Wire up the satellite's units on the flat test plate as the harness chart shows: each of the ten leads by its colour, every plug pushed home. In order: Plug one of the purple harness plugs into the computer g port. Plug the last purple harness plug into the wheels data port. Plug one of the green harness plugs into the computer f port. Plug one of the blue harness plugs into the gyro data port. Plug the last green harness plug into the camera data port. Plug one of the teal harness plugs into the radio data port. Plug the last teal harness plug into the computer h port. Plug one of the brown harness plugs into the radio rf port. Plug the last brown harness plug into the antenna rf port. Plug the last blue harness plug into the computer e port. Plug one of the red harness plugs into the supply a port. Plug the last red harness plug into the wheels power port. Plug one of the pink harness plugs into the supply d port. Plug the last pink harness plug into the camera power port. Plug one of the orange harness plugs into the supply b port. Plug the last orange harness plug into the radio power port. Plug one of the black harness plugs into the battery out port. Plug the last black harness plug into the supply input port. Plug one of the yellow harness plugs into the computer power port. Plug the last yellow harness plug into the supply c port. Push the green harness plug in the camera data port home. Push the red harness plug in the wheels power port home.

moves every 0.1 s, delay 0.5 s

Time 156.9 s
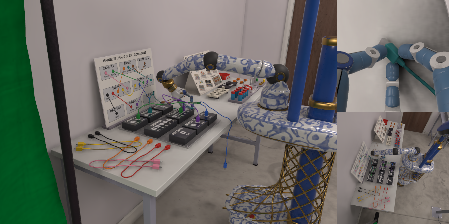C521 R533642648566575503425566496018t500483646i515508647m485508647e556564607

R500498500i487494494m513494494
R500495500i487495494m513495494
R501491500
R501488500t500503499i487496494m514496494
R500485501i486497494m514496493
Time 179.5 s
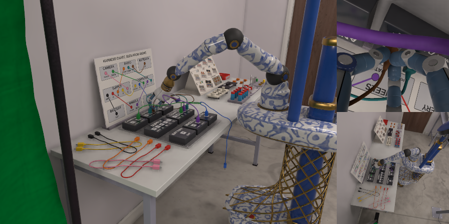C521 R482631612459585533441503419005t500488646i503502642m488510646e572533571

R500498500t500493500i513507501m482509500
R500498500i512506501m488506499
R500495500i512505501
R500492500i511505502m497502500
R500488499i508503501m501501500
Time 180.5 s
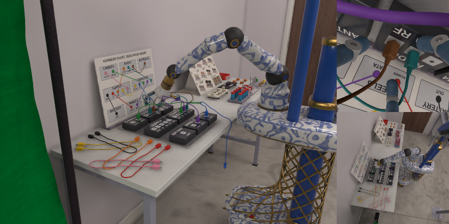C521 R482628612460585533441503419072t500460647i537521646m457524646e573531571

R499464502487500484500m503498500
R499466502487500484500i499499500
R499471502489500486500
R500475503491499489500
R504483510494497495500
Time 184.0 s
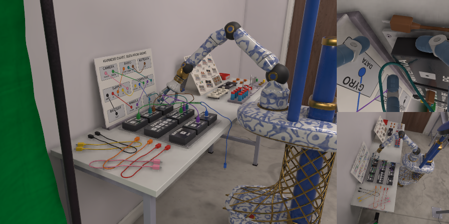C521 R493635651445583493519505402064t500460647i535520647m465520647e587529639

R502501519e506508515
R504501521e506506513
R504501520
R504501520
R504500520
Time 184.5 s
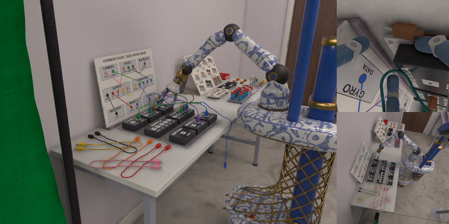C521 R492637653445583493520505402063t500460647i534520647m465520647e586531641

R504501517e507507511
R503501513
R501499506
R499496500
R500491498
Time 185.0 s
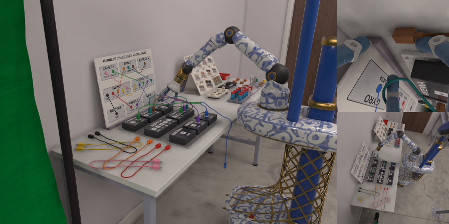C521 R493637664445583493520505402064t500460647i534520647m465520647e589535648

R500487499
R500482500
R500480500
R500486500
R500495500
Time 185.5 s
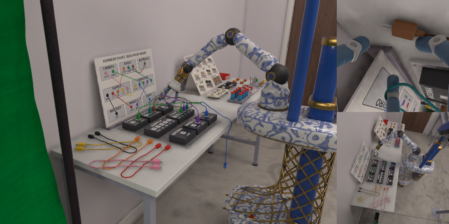C521 R494637669445583493520505402064t500460647i534520647m465520647e591537651

Rm500499500
hold
R500498499499500500500t500503500i497498500m502498500
R500493494496500502500t500508500i492496500m507496500
R500488489494500504500t500512500i489494500m511494500
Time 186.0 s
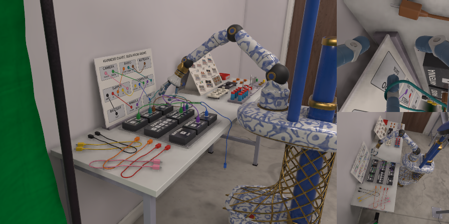C521 R494629668444583493520505402064t500460647i534520647m465520647e592532648

R501483489492500505500t500512500i489494500m511494500
R501481491491500506500t500502499i496498499m503498499
R501482492491499505500t500510497i486492495m513492495
R500485493493499504500t500504500i498498500m504497500
R500491497496500503500t500507498i491495497m509495497
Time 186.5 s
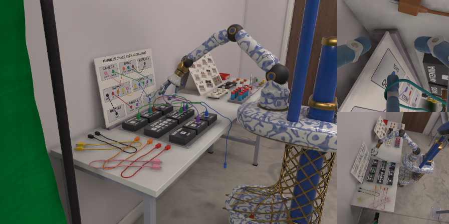C521 R494628668444583492520504402061t500461647i533519647m466520647e594532649

R500497499t500498502i504502502m497501502
Rt500499501
Rm496502503
Ri502501501
hold
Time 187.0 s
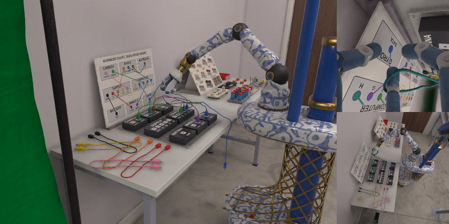C521 R494618662437575480520491402026t500477645i517510645m482511644e601530653

Rm501500499
R501499499500500499500
R503497496498500496500
R504494492495500492500
R506491488492500489500
R507489485491500486500
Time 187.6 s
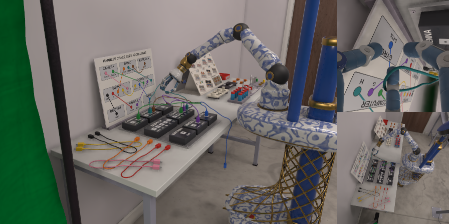C521 R494617662436574479520490403032t500477646i520512647m479512647e602531654

R508489484491500484500
R508488483490499483500
R508488483490499484500
R508489484491500485500
R507491487492500487500
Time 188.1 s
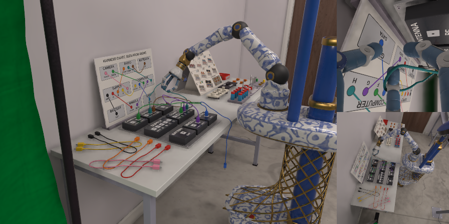C521 R497615657446579472518479404031t500477646i520512647m480512646e599528650

R505494490494499490500
R503497494496499494500
hold
hold
hold
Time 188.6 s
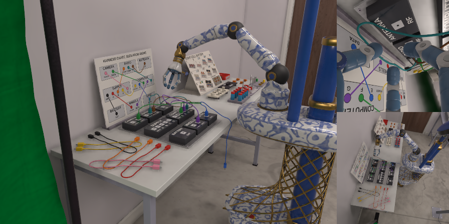C521 R502609648469586459509459409031t500477646i520512647m480512646e592528644

hold
R501496505503499501500
R503492511508498502500
R504493515513497504500
R504498517518496505500
R504502519522495506500
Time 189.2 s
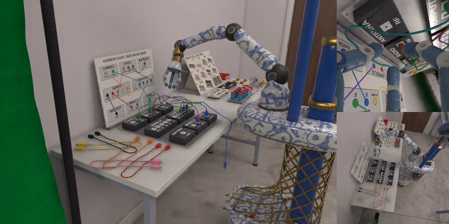C521 R503608646476586454506454411031t500477646i520512647m480512646e589530644

R505505518525494506500
R504510514526493505500
R503514510526493504500
R502517506527494503500
R502518503527494503500
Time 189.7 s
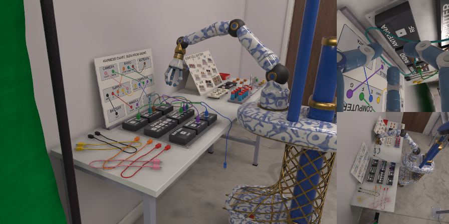C521 R504606654472592473514475404031t500477646i520512647m480512646e592525641

R501519501527494502500e482493456
R501521501527494501500e473500444
R500522500527494501500e465510431
R501524499527495500500e458525418
R500522498524496499500e457540410
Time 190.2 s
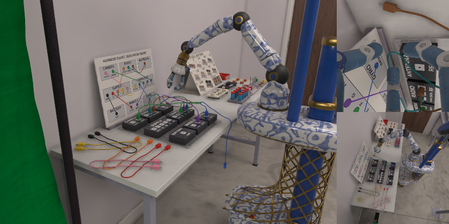C521 R506612661466594509525518405031t500477646i520512647m480512646e594516629

R498519497520497499500e463553414
R497515500515498500500
R497514502509499501500
R498510503505500501500
hold
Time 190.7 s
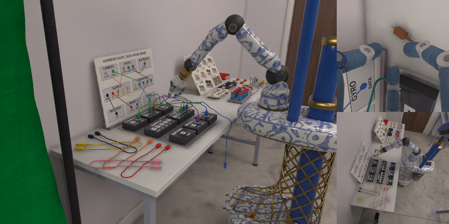C521 R507626663460578549536562430031t500477646i520512647m480512646e580519600

hold
hold
hold
hold
R496506508
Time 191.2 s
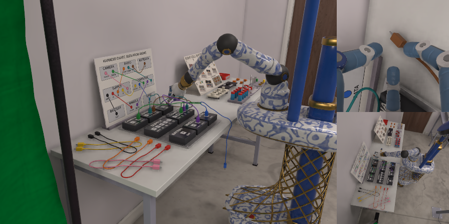C521 R505632664459567561537574444031t500477646i520512647m480512646e567539573

R491512515
R490516515500499499500
R493516512
R496514507
R498512504
hold
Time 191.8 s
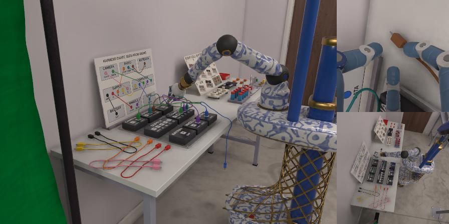C521 R505632664459567562537574444031t500477646i520512647m480512646e566541573

hold
R500500500
hold
Rt500502500i497499500m501499500
R500501500t500504500i495498500m503498500
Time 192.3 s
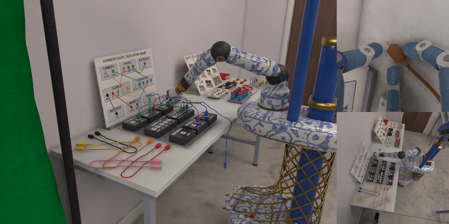C521 R501641670459567562538574445031t500477646i520512647m480512646e561548578

R500502500t500504500
R500502500t500504500i495497500m503498500
R500502500t500504500i496498500m503498501
R500502500t500504500i496498500m503499501
R500502500t500504500i495498500m504499500
Rt500504500i499500500m500501500
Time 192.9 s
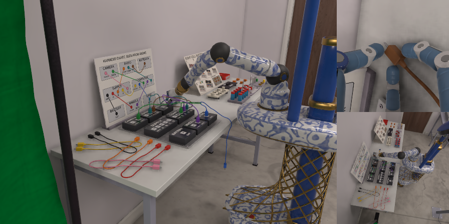C521 R501642671459567561538574445025t500479646i518510647m482510646e561549578

Rt500504500i500501500m500502500
Rt500500499i497500499m503501500
Rt500502499i492497497m507498498
R500498501t500505497i488495494m511496495
R500495501t500507497i487494493m512495494
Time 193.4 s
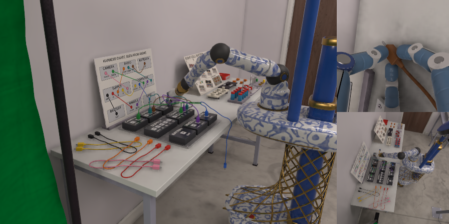C521 R501642670459567561538574445015t500485646i513506647m485507647e561550578

R500491500t500505497
R500488500t500503498
R500485500
R500485500
R500491500i487496494m512497495
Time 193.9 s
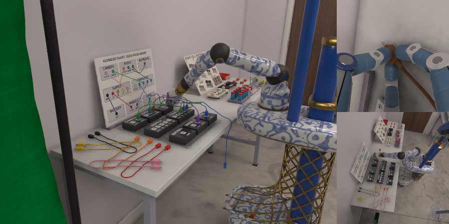C521 R501642671459567561538574445010t500490645i512505646m485506646e561550578

R500497500
Rt500503499
Ri487497494m513497494
R500498500t500505498i485496492m515496493
R500490501497501500500t500510495i479492487m521492488
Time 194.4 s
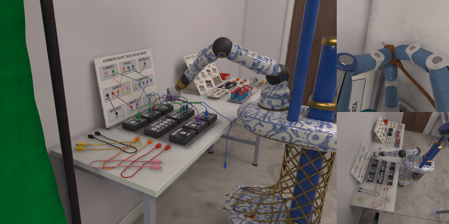C521 R501635670459567561538574445009t500490644i512504646m486505646e563543580

R501480501492502500500t500510494i477491485m523491486
R501474500487503500500
R500470499483503499500
R498467497480504498500t500508496i477491485m523492486
R497465494477505498500
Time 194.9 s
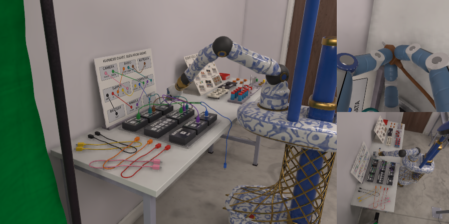C521 R501635670459568561538574444008t500491644i511504646m486505646e564542580

R496470489475505497500
R495474486474506497500
R495480483474507496500i476492485
R494485480474506495500t500507496
R493491478474506494500
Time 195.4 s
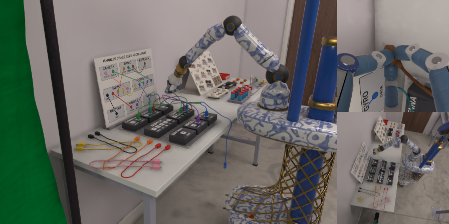C521 R501621669464583543534555424007t500493643i511504646m486505646e580520611

R494495477475507494500
R493499476476507493500m524493486
R493502475475507492500
R493507474475507491500
R493511474476507490500
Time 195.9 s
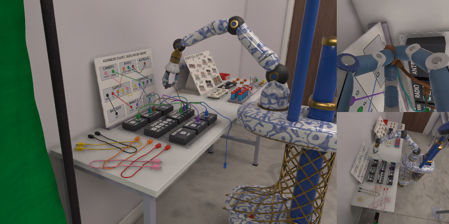C521 R498610659474596506526513404007t500493643i511504646m486505646e588521631

R493516477479507490500i475493484
R494522480480506491500
R496525486484504493500
R498526493488503494500
R500523497493502496500m524493485
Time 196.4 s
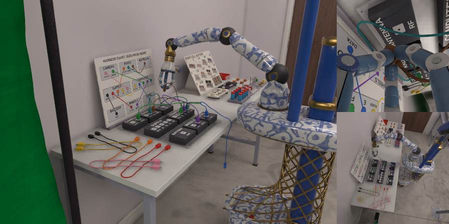C521 R495609646485594470513472405007t500493643i511504646m486505646e581535639

R500519498497501499500t500506496
R500511499t500506497
Rt500510495i478489486m522490487
hold
Rt500510494
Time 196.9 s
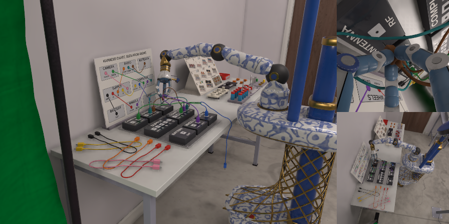C521 R493620636495582443497443418007t500493643i511504646m486505646e571558641

hold
R500500500501502499500
R500501500501504498500
R500501500502505498500
R500501501502505498500
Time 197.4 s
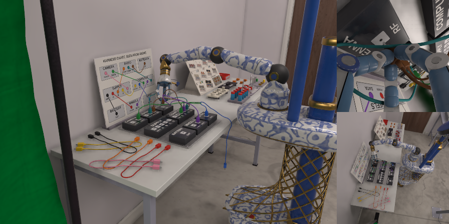C521 R493625636495581441496441419006t500493644i511504646m486505646e570562642

hold
R500501500
R499502500
R500503500
R500503500
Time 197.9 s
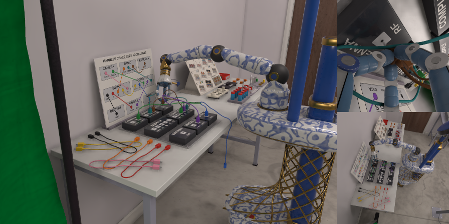C521 R493626636494582443490443418006t500493643i511504646m486505646e571560642

R500503500
hold
hold
hold
R500503500t500513492i474488482m525489483
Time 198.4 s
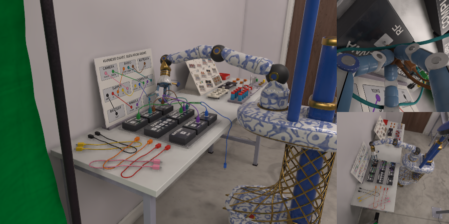C521 R493627636494582444488443418006t500493643i511504646m486505646e571559642

R500505500t500516490i471486478m529486480
R500507500i470485477m530486479
R500508500
R500508500t500515490
R500509500
hold
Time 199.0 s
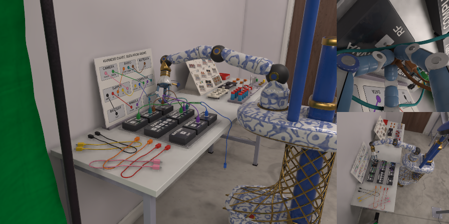C521 R493628636494582444488443418006t500493643i511504646m486505646e571560642

hold
R500504499
hold
hold
R500502500i470485477m529486479
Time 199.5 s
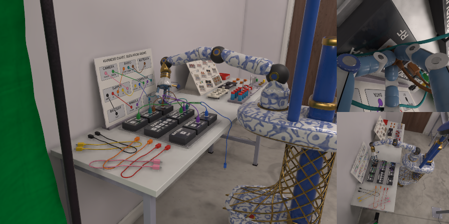C521 R493630636494582443489443419005t500495642i511504646m487505646e570561642

R500501500t500507495i478490485m522490486
Rt500493501i495499496m506499496
R500500500t500483504i508507500m494506501
Rt500482504i509508500m493507501
R500499500t500486503i510508501m493507501
R500498500i505504501m496503501
R500497501i501501501
